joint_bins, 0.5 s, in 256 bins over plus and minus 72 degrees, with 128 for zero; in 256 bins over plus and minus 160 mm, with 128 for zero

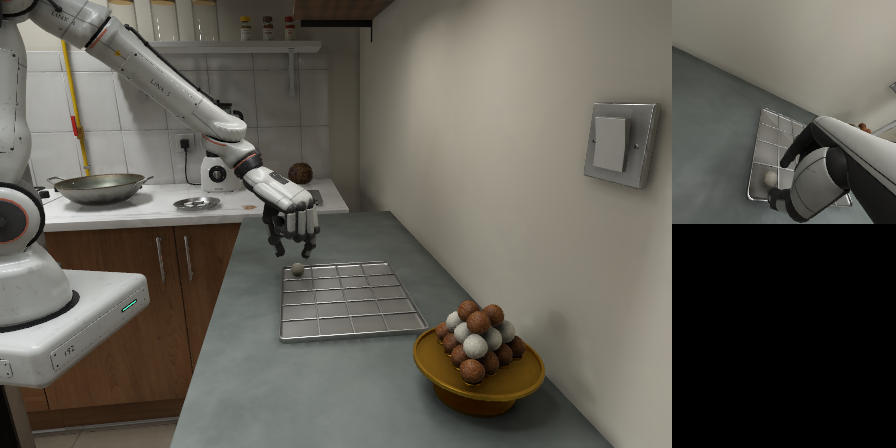R joints -45 4 128 -65 41 83, 479 289 69, 1 0 -100, 99 -11 1, 22, tips 21 36 177, 21 97 178, 9 62 105, -14 57 94, -30 55 84. Torso joints 533. Base. Camera 727 -586 397, -16 94 -29, 99 16 -2

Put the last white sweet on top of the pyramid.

129 133 128 123 124 136 42 128 128 128 128 128 128 128 128 128 128 128 128 128 128 128 128 128 128 128
